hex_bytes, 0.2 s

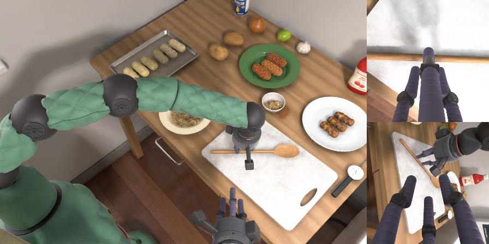R 65 807 294, 10 41 91, 5 -91 41, 37. L 128 968 529, 1 99 16, 88 -8 47, 28. Camera 1016, -6 83 55, 100 7 0

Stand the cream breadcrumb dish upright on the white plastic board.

8607E58997DA8197EEA3D90E7AA6BD7BD81384FB8B
